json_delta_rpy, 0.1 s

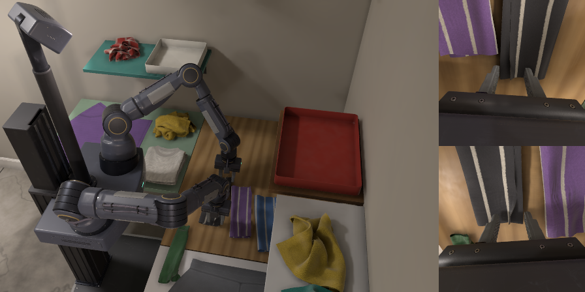R 478 31 775, -6 1 -100, 100 -6 -6, 43. L 488 263 776, -6 0 -100, -100 3 6, 44. Base. Camera 681 -927 2154, -13 70 -70, 99 16 -2

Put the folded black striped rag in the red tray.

{"right": {"position": {"x": -0.1, "y": -0.1, "z": -1.4}}, "left": {"position": {"x": -0.4, "y": -0.1, "z": -2.0}}}
